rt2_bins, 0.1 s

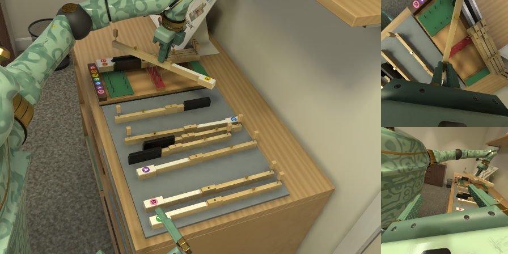R 395 -62 241, -41 91 -7, 83 41 38, 110. L 494 601 170, -16 11 -98, 57 83 0, 11. Base. Camera 399 -382 814, 16 71 -69, 99 -12 10

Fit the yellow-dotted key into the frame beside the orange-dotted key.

0 128 128 128 128 128 128 0 127 133 128 128 129 100 255 128 128 128
